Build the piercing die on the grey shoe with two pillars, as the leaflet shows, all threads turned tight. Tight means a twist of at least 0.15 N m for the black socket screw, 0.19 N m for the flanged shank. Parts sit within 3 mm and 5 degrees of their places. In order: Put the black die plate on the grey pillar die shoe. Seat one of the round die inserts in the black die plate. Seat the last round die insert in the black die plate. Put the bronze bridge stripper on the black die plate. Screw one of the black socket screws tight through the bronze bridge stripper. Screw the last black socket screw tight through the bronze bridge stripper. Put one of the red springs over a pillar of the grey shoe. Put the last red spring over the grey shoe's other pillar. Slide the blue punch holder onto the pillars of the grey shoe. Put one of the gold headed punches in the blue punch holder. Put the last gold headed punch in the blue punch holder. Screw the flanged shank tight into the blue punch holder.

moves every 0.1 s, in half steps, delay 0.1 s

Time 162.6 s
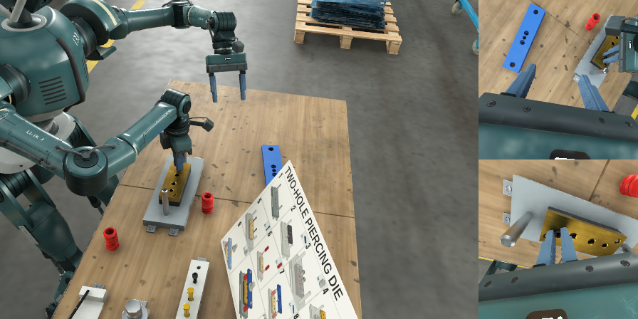C542 R471717484500600501530501405010e431666421 L506681518513584447403500476072e463658609

R504500500500540500500
R504500500501536497500
R504500500501536497500
R504500500502542499500
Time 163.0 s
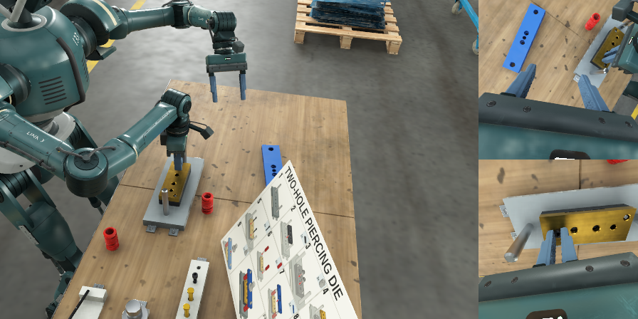C542 R471717484500600501495501400010e430667421 L506681518513584447403500476072e463658609

R504500500500568500500
R504500500500590500500
R504500500500574500500
R504500500499550498500
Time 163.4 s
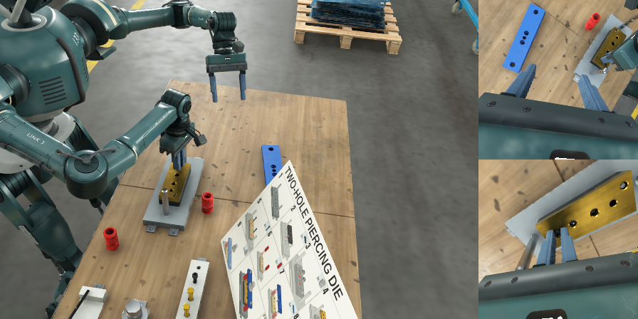C542 R471717485500600501448501415010e430669422 L506681518513584447403500476072e463658609

R504500500499540498500
R503500498500536500500
R503500498500536500500
R503500498499542498500
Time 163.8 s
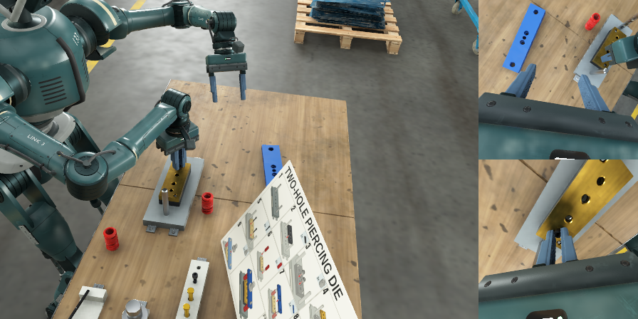C542 R472717485500600501423501437010e430670422 L506681518513584447403500476072e463658609

R503500498499568498500
R503500498500594500500
R503500498500606500500
R503500498500602500500
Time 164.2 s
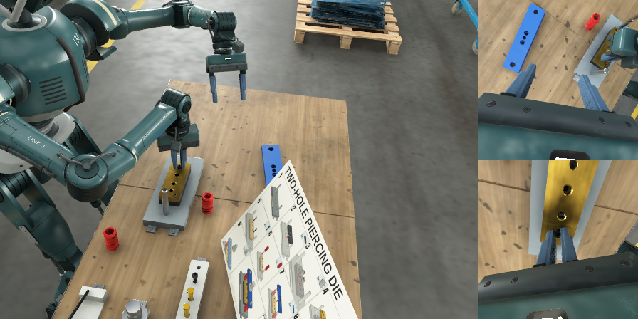C542 R472717485500600501402501482010e429673423 L506681518513584447403499476072e463658609

R502500499500562500500
R502500499500522500500
R502500499500504500500
hold
